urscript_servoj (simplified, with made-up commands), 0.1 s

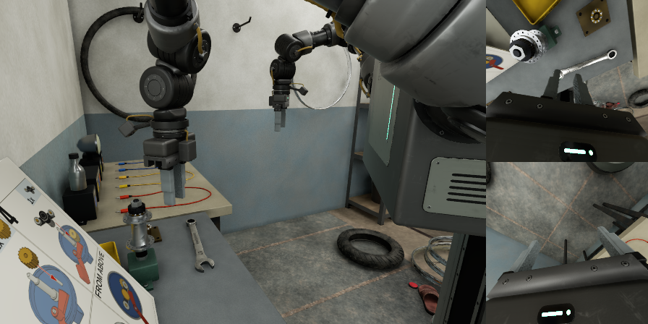R joints -19 125 14 117 -67 26 133, 396 -495 1008, 0 0 -100, 0 100 0, 110. L joints 122 9 -126 104 -53 23 2, 508 102 939, 0 0 -100, -2 -100 0, 27. Torso joints 667. Camera 231 547 1146, 28 -92 -26, -96 -29 1
right: servoj([-0.3260, 2.1853, 0.2485, 2.0422, -1.1664, 0.4469, 2.3150])
right: rq_move(0)
left: servoj([2.1207, 0.1554, -2.2054, 1.8132, -0.9227, 0.4062, 0.0305])
left: rq_move(192)
set_torso([0.667])

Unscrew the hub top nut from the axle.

right: servoj([-0.3269, 2.1859, 0.2492, 2.0426, -1.1660, 0.4471, 2.3161])
left: servoj([2.1578, 0.1859, -2.2235, 1.8021, -0.9276, 0.4491, -0.4770])
